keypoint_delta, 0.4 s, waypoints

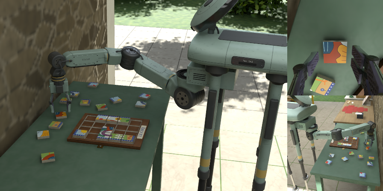R -384 791 1591, 0 100 0, 96 0 29, 63. Base. Camera 1676, 1 41 91, 100 -2 0

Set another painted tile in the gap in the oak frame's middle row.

R500516500500499499500499499 B500500500
